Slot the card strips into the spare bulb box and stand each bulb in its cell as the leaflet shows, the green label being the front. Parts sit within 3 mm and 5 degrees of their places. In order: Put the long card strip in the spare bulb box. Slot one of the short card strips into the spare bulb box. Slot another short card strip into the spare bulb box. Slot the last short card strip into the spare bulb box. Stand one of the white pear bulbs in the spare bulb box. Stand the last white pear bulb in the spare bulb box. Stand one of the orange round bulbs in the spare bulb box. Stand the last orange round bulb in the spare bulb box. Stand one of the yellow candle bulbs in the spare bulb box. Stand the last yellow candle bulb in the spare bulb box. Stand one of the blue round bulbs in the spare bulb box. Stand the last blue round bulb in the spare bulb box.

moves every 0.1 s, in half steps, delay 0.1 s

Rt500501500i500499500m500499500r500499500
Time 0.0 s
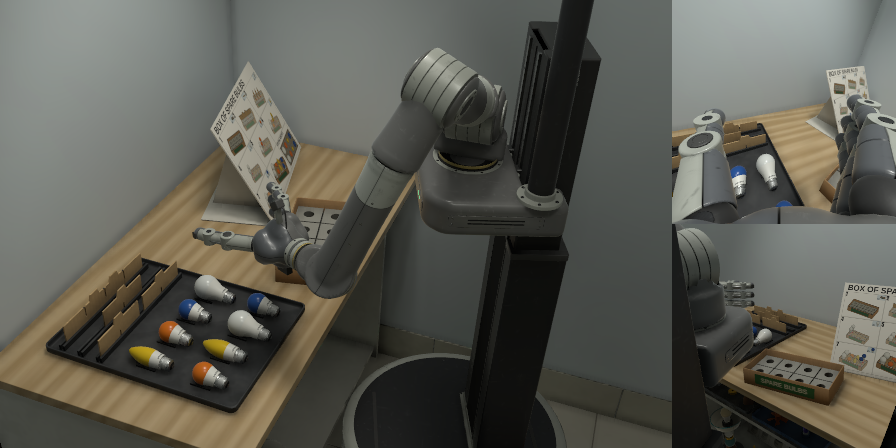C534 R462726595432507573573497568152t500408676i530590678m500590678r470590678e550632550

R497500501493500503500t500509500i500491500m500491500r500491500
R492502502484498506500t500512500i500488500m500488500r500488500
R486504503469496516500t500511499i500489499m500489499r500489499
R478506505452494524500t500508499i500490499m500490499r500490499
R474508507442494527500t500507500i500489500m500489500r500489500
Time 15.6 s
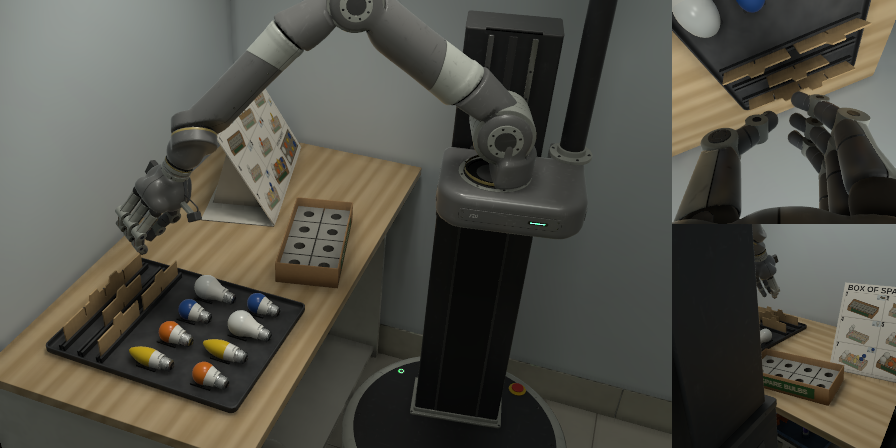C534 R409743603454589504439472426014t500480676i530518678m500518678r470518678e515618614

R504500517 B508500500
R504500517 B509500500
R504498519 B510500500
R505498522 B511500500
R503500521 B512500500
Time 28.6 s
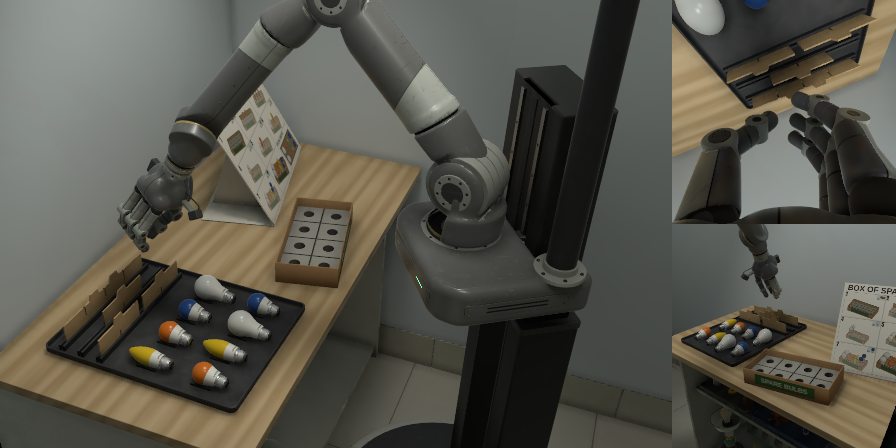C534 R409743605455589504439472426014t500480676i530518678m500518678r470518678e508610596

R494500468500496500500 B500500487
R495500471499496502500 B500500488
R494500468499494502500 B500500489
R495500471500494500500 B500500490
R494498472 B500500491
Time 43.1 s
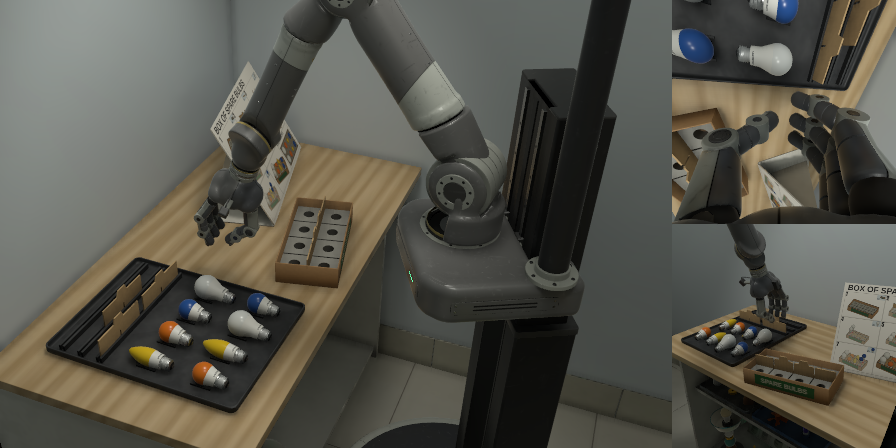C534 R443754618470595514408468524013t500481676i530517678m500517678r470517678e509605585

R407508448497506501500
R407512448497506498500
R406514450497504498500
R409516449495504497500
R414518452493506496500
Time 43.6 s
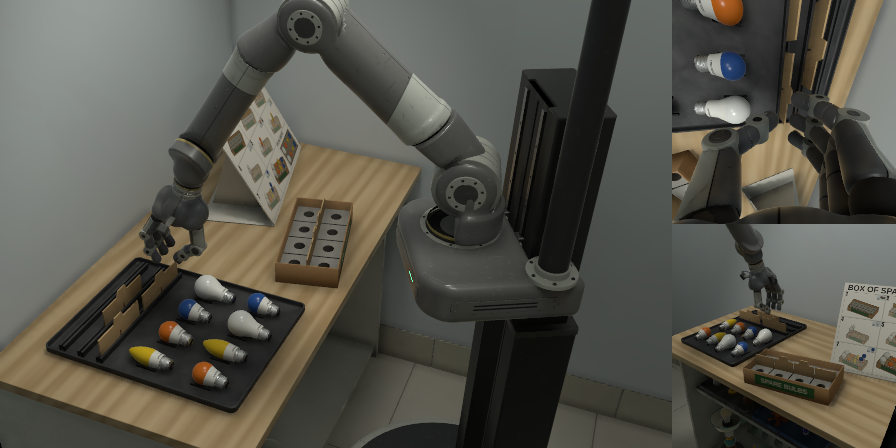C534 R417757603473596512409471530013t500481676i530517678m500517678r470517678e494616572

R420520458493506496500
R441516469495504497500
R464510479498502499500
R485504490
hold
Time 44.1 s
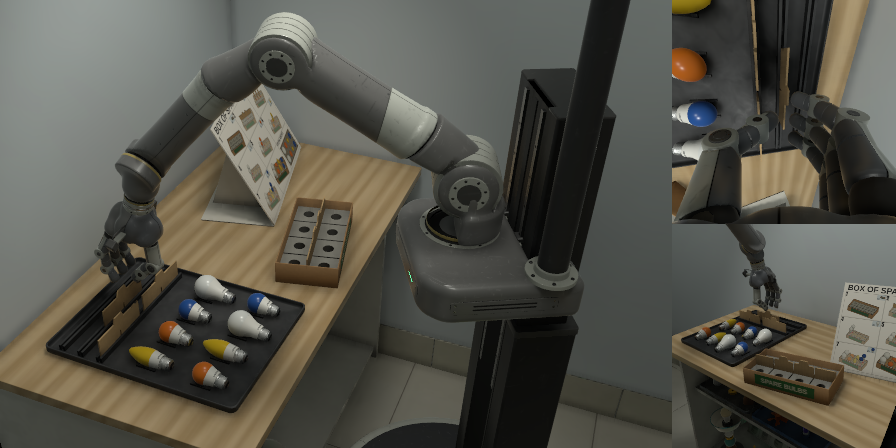C534 R400761594477597509410476535013t500481676i530517678m500517678r470517678e486627568

R500500500
hold
R500502500498500499500
R496510502497500493500
R490518505496500488500
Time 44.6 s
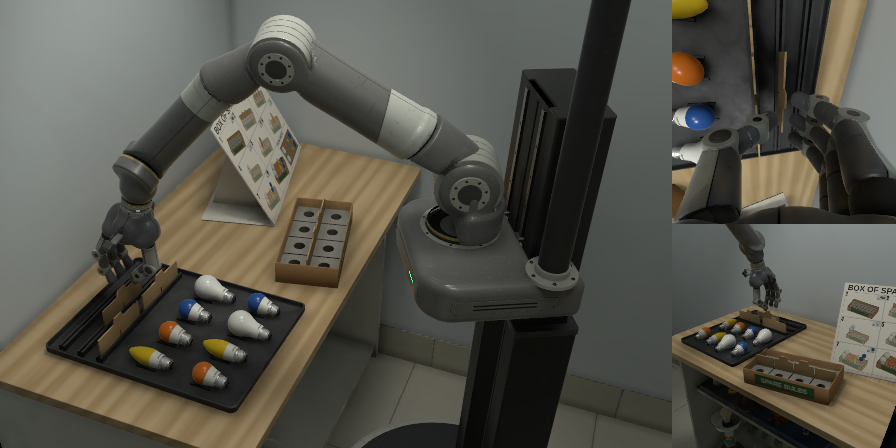C534 R400761594478597508409476535013t500481676i530517678m500517678r470517678e485628569

R484530506494500487500
R486538507494500487500
R492538505496500491500
R497534501
R500528500
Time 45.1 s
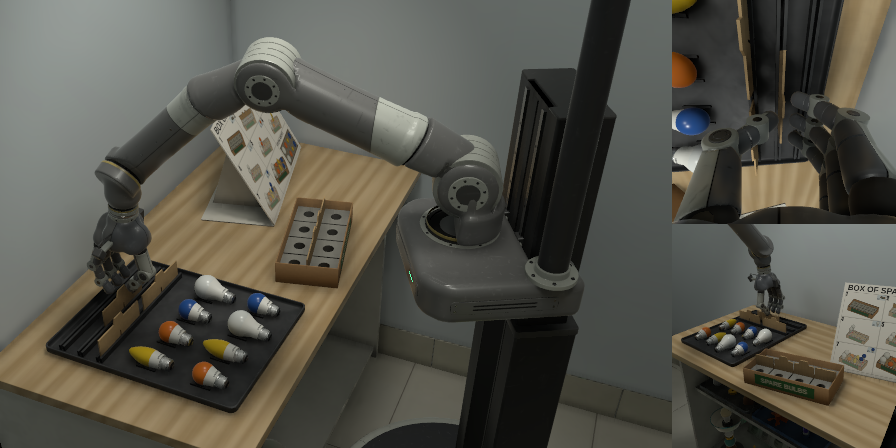C534 R397770595489599504407488536013t500481676i530517678m500517678r470517678e479640572

R502518501
R500508500
R500502500
R500500500
hold
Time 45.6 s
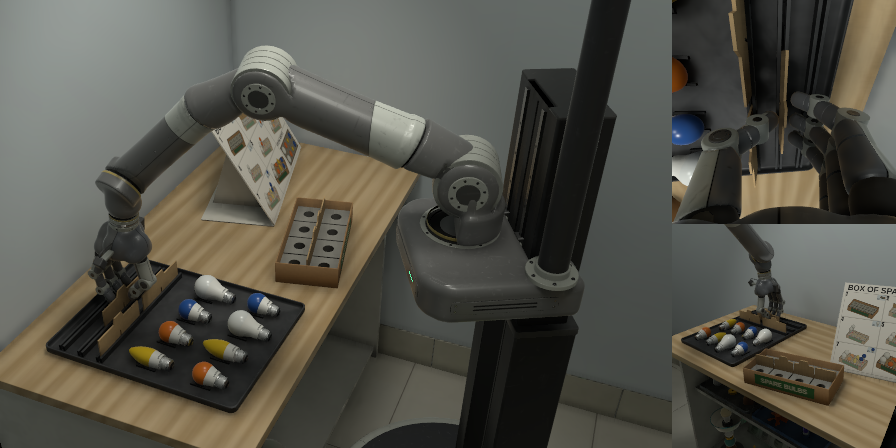C534 R397774595488599504408488536013t500481676i530517678m500517678r470517678e478642572

Rt500504500i500495500m500495500r500496500
Rt500505500i500494500m500494500r500495500
Ri500494500m500494500r500495500
Rt500505500i500494500m500494500r500495500
Rt500505500i500494500m500494500r500495500
Rt500505500r500495500
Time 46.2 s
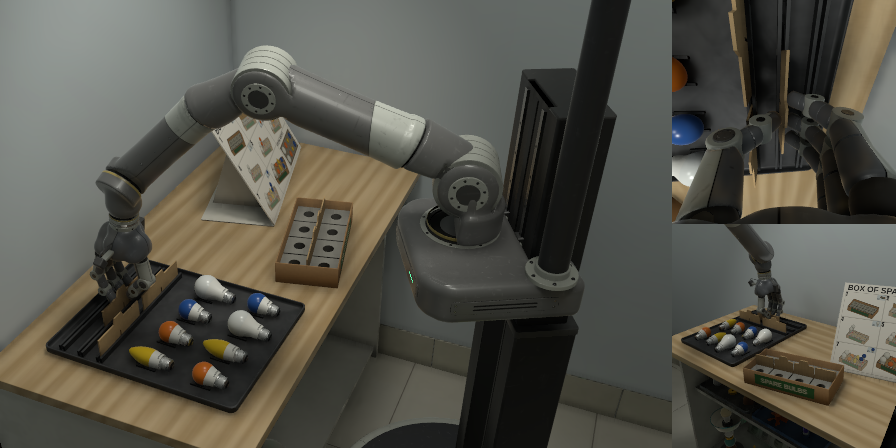C534 R397774595488599504408488536001t500486676i530510679m500510679r470512678e478642572

Rt500503498i500497498m500497498r500498499
Rt500511494i500494496m500494496r500495497
Rt500518490i500491495m500490495r500492496
Rt500520490i500490495m500489495r500491496
Ri500490496
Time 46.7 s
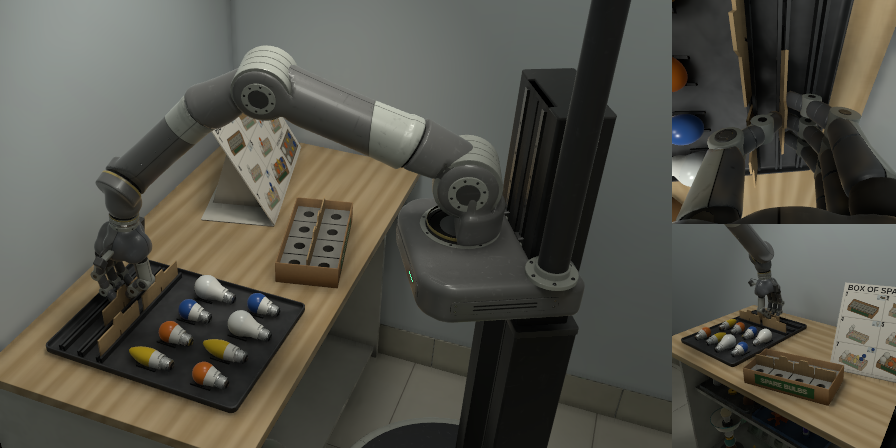C534 R397774595488599504408488536000t500488675i530508678m500509678r470509678e478642572

hold
hold
R500490500
R500478500
R503460499
R507442500
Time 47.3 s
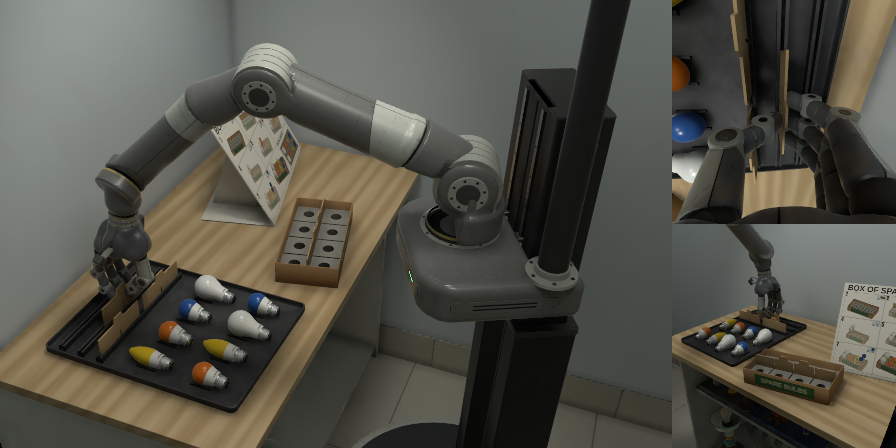C534 R397771595488599504408488536000t500488675i530508678m500509678r470509678e480638572

R517430506501504503500
R532430516501510506500
R551444532502518508500
R565458546502524511500
R576468556501528513500
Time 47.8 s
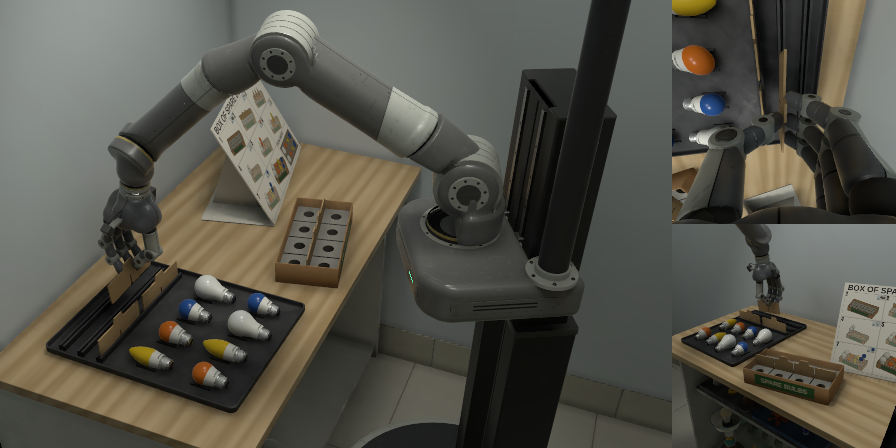C534 R407754600483598507413481545000t500488675i530508678m500509678r470509678e491620571

R583470560501530513500
R584474561500530512500
R582476562498528511500
R582480562499528509500
R582482562497528508500
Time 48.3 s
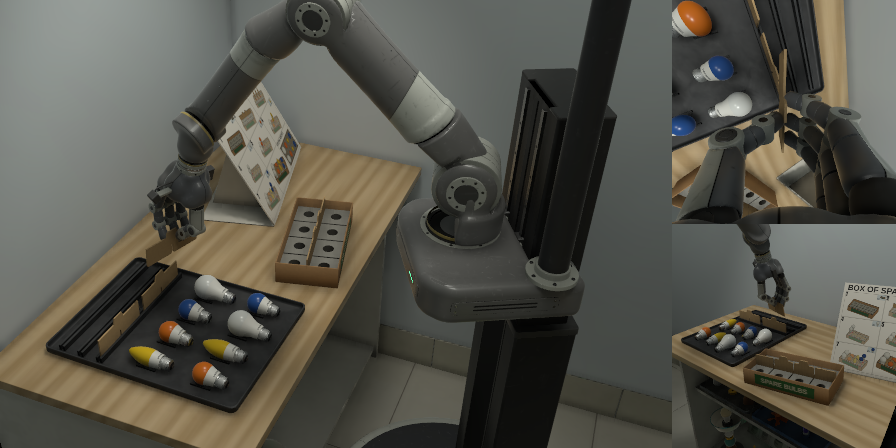C534 R429746618474595513432472567000t500488675i530508678m500509678r470509678e507605577

R583482563496526507500
R583484563497526505500
R583488563495528504500
R583490560495526504500
R583492563493526503500
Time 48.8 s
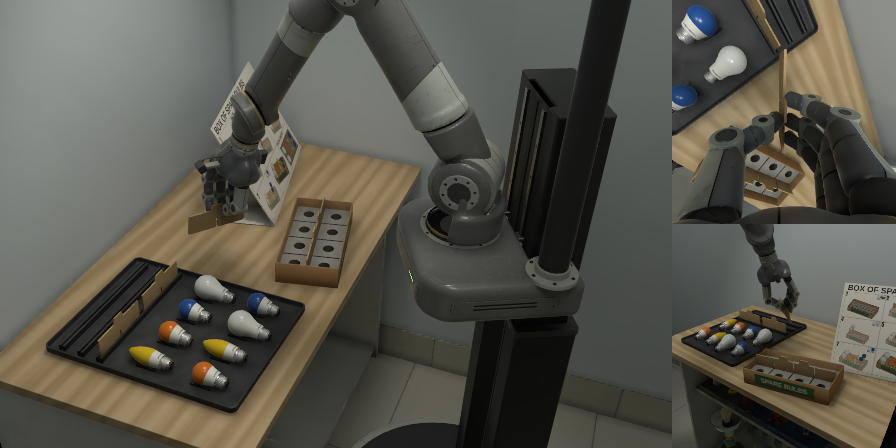C534 R453741635471594517454471584000t500488675i530508678m500509678r470509678e521597587

R584496566493528500500
R582500564492528497500
R581504563492528497500
R581508563492528497500
R583512563492528495500
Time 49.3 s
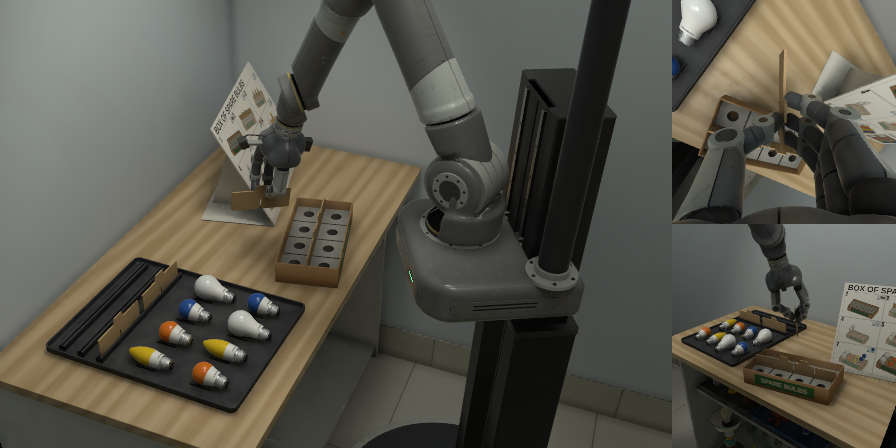C534 R476741653476595518478477595000t500488675i530508678m500509678r470509678e530596595

R582520562491530492500
R577526561491530492500
R574530559494530491500
R566530552494528491500
R548524536495520492500
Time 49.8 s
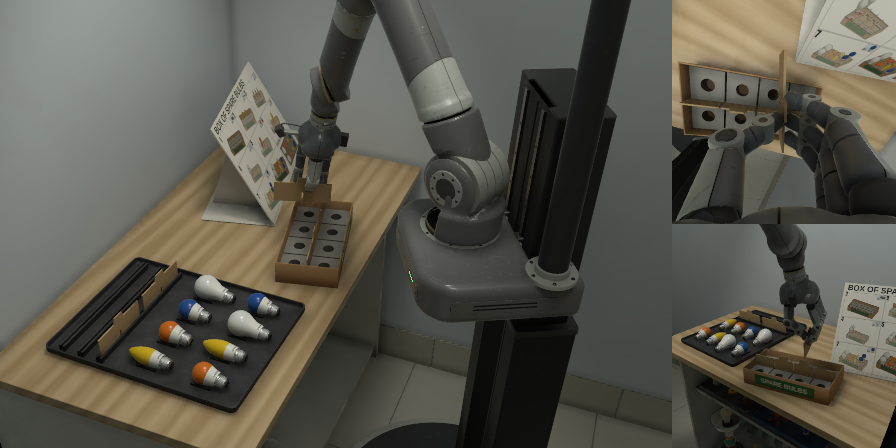C534 R498748670487598515505486599000t500488675i530508678m500509678r470509678e527601605

R530516524499514494500
R514508511499506497500
R503502502
hold
hold
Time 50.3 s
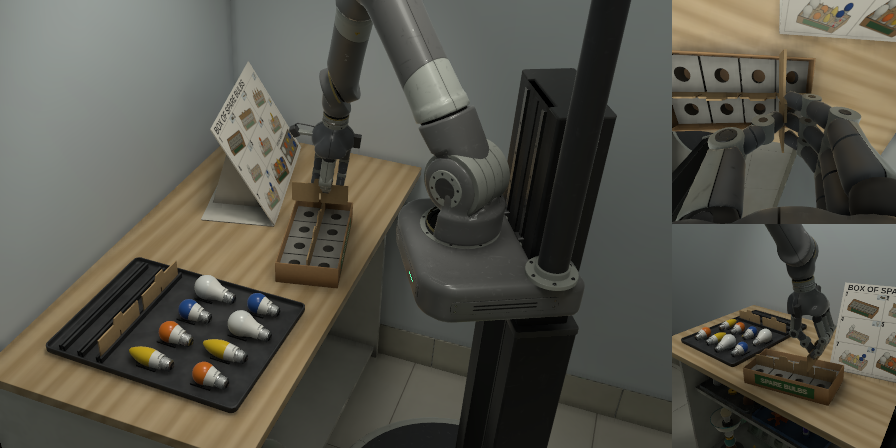C534 R504751674491599514513488598000t500488675i530508678m500509678r470509678e526604608

R502504497502502508500
R504508493504502517500
R508516495504502517500
R508528495502502511500
R505532496
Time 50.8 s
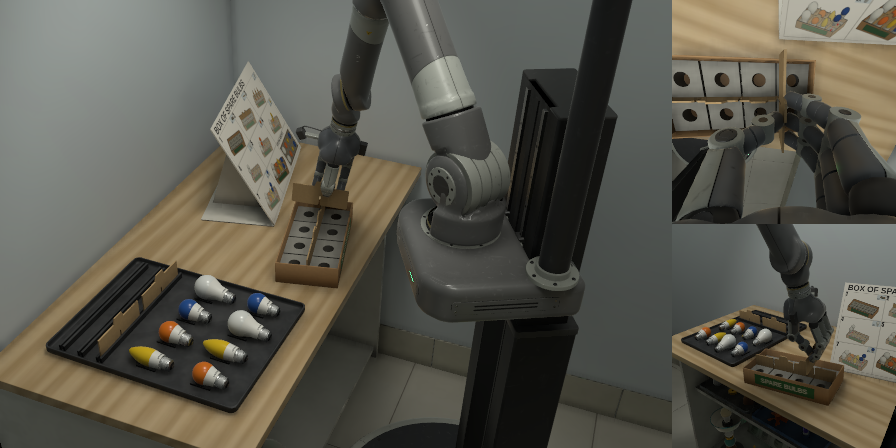C534 R505755673482597516516487598000t500488675i530508678m500509678r470509678e535603615

R506528499
R506522499
R506518499499500497500
R498518499498500492500
R493516500499500487500
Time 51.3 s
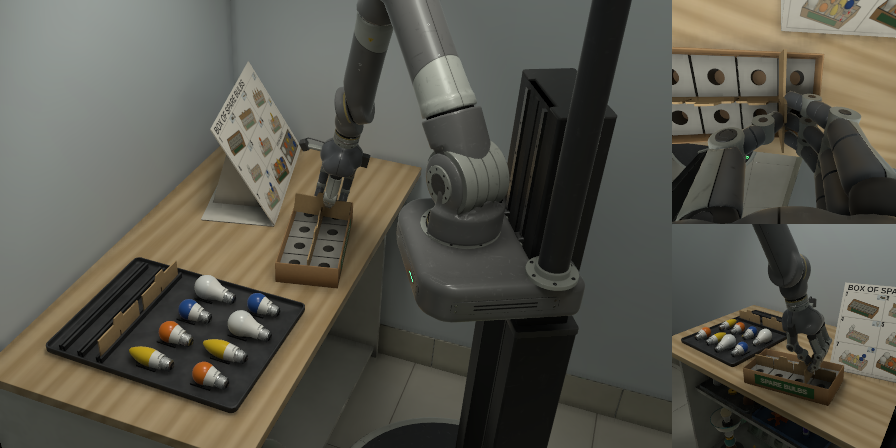C534 R506762673484598515516487598000t500488675i530508678m500509678r470509678e533607619

R492516502499500487500
R492518502499500490500
R497522501
R500520500
R500516500
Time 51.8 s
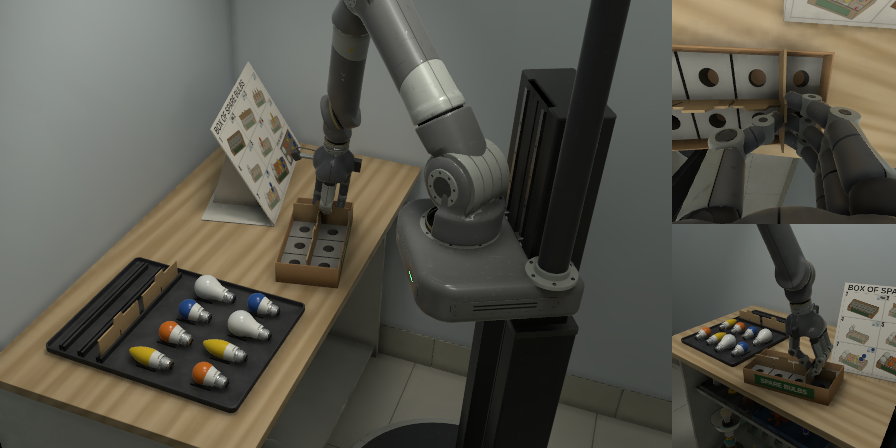C534 R505767673491599514515487598000t500488675i530508678m500509678r470509678e523612618

R498514499
hold
R500502500
hold
hold
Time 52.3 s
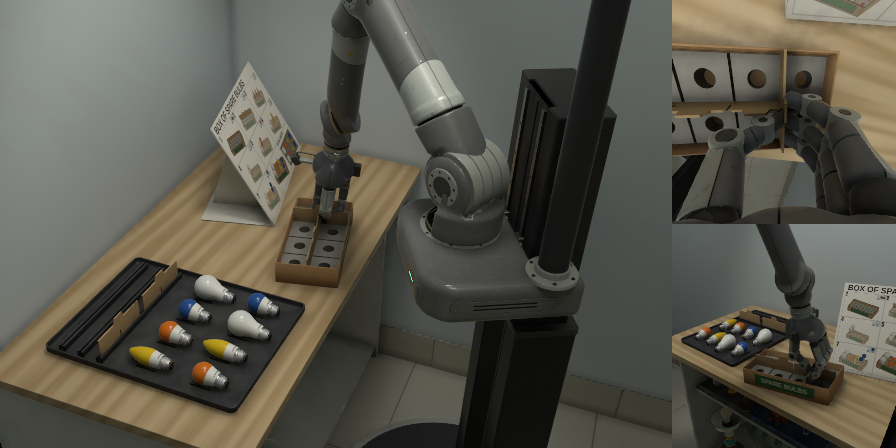C534 R505769673491599515515487598000t500488675i530508678m500509678r470509678e523613619

Rt500513494i500492497m500491497r500493497
Rt500505498i500497499m500497499r500498499
Rt500499500i500501500m500501500r500501500
Rt500498500i500502500m500502500r500502500
Rt500497500i500503500m500503500r500503500
Rt500496500i500504500m500504500r500504500
Rt500493500i500507499m500506499r500505500
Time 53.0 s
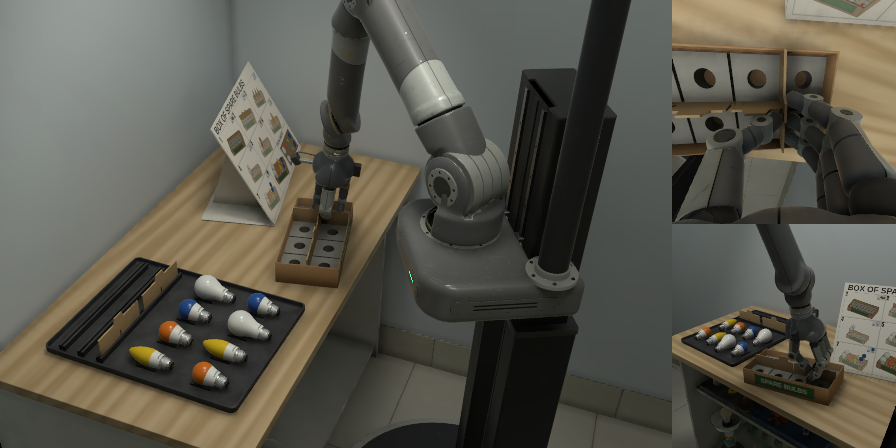C534 R505769673491599515515487598003t500485675i530511678m500512678r470512678e523613619

Rt500496500
Ri500504500m500504500r500503500
hold
hold
hold
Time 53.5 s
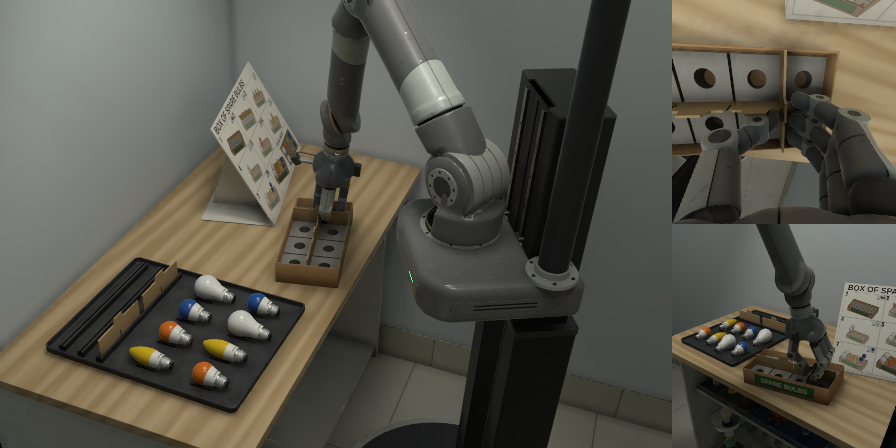C534 R505769673491599515515487598013t500481675i530518678m500517678r470517678e523613619

R500488500t500499501
R499472497
R491458492502496501500
R477448483503488502500
R458454469505478503500
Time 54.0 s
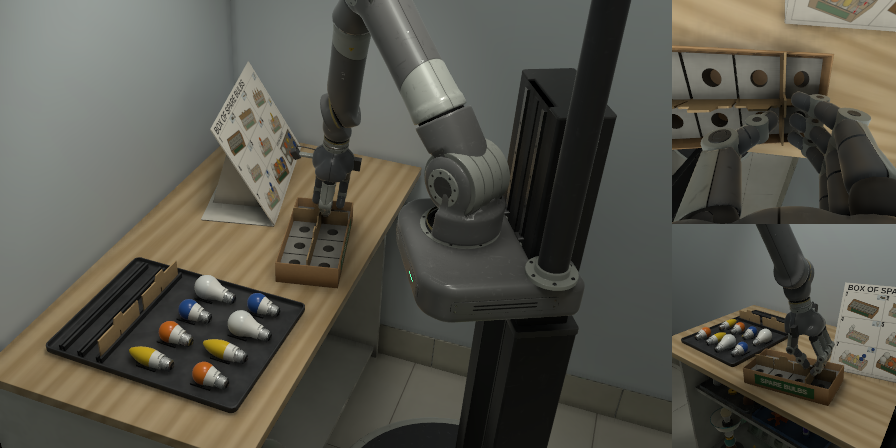C534 R503762672490598516512486598014t500480676i530518678m500517678r470517678e524607612

R440464452507470504500
R427474444508466503500
R421482438510464504500
R417488437510464504500
R418490438510466504500
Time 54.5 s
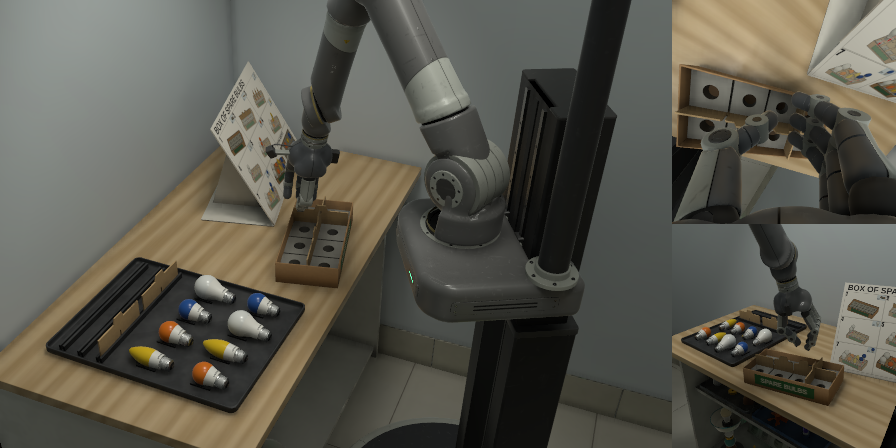C534 R484754657481596519483478596014t500480676i530518678m500517678r470517678e524601602

R417492437508466503500
R418496436508466503500
R417500437509466501500
R417502437509466501500
R417504437507466500500
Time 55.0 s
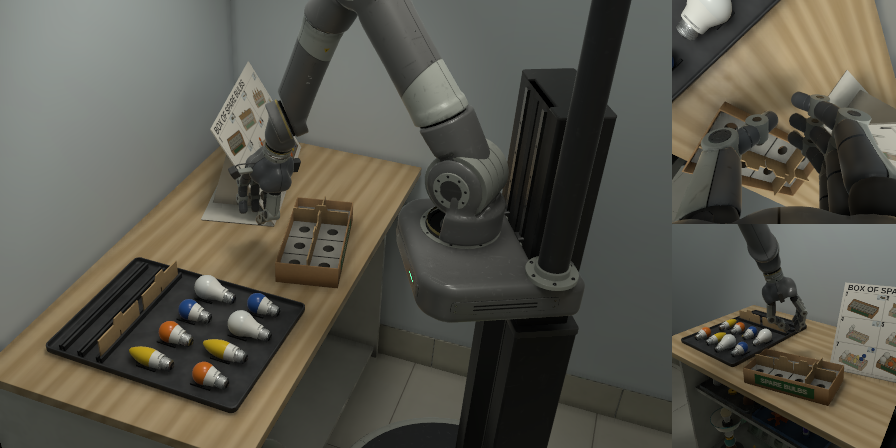C534 R461752640474594519453470583014t500480676i530518678m500517678r470517678e516602593

R419506437507468500500
R418510438508468498500
R418512438507466497500
R417516437507464497500
R419518441507464497500
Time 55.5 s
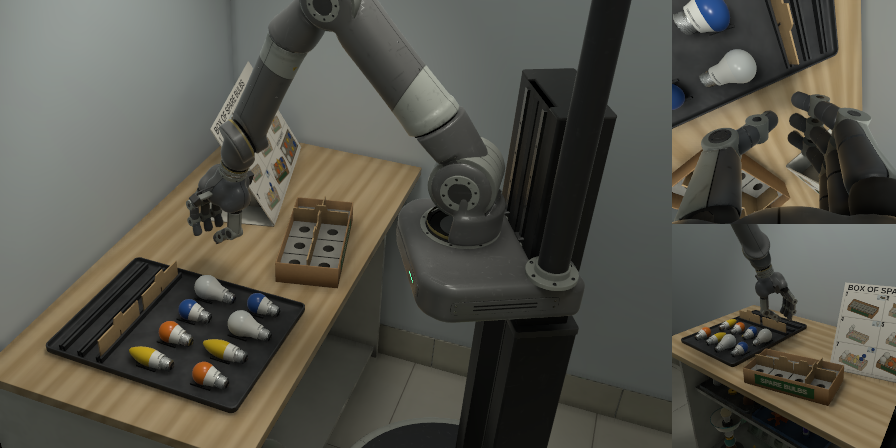C534 R437755622470594517428466561014t500480676i530518678m500517678r470517678e504609582

R422520443505466496500
R431520449505468496500
R448516462504476498500
R468510475503484499500
R486506489
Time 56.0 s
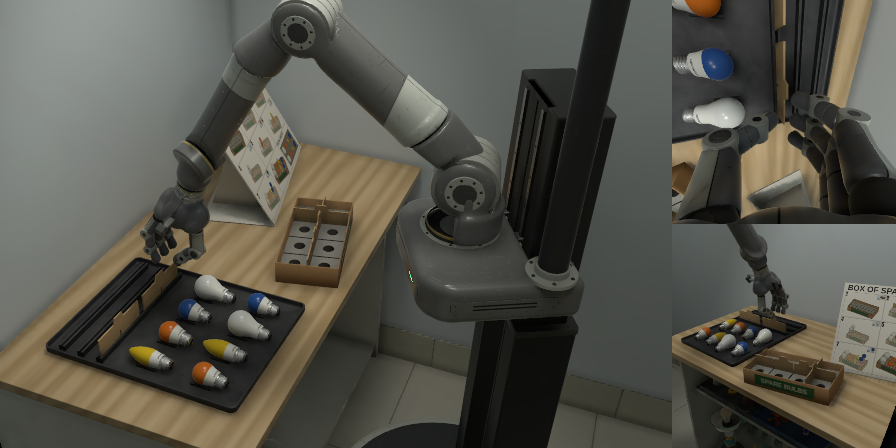C534 R419760609470594513413467536014t500480676i530518678m500517678r470517678e495616577

hold
hold
hold
R494508501498500496500
R488518504495500490500
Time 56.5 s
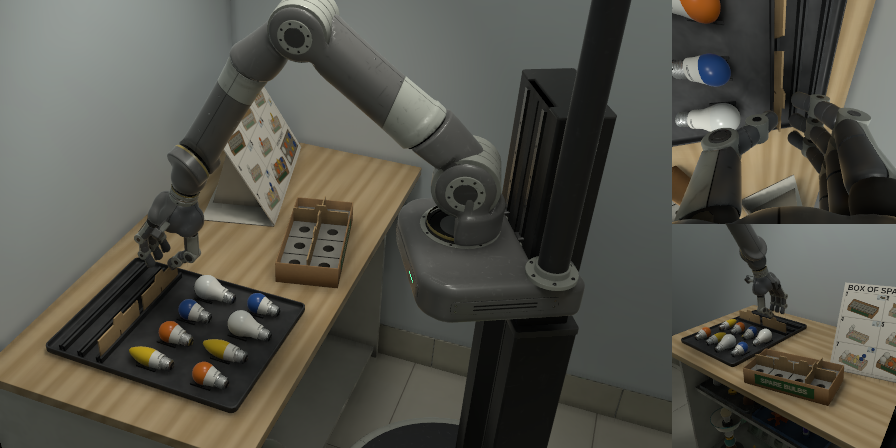C534 R418761608469594512412467534014t500480676i530518678m500517678r470517678e494618577

R487530506495500485500
R487538506495500485500
R492538505496500491500
R498534503
R500526500
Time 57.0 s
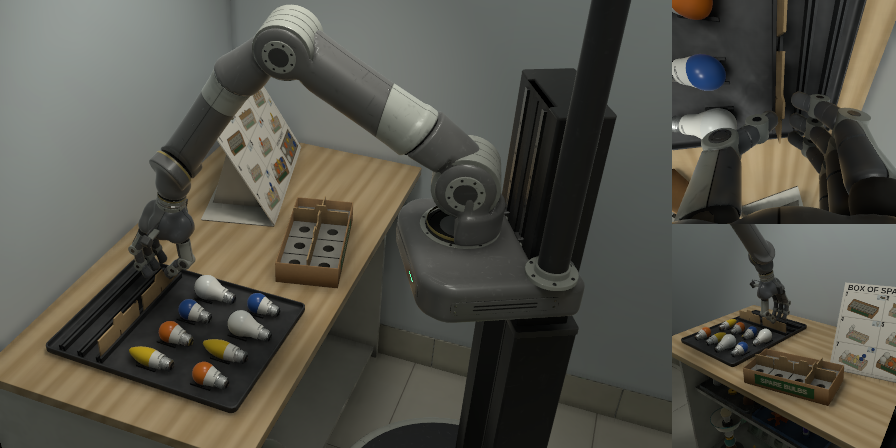C534 R415770609480598508409479535014t500480676i530518678m500517678r470517678e487627578

R501520498
hold
hold
hold
R500500500
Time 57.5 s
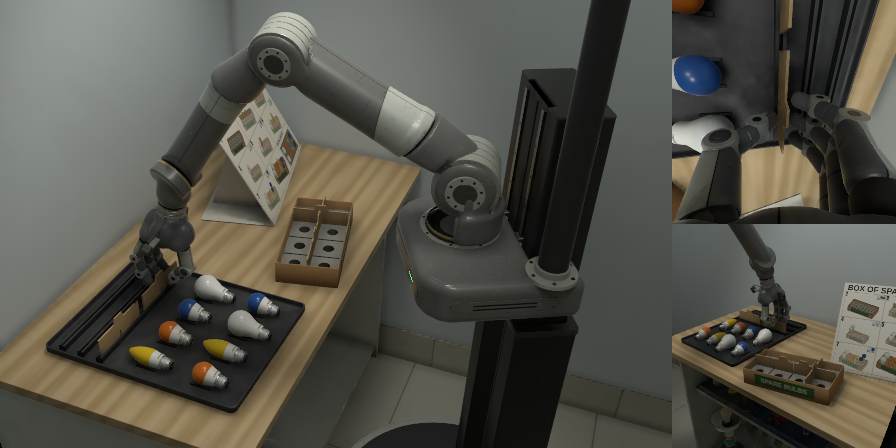C534 R415774609480598508409478535014t500480676i530518678m500517678r470517678e486629579

Rt500505500i500496500m500496500r500496500
Rt500506500i500495500m500495500
Ri500495500m500495500r500495500
Rt500506500i500495500m500495500r500495500
Rt500506500i500495500m500495500r500495500
Rt500506500i500495500m500495500r500495500
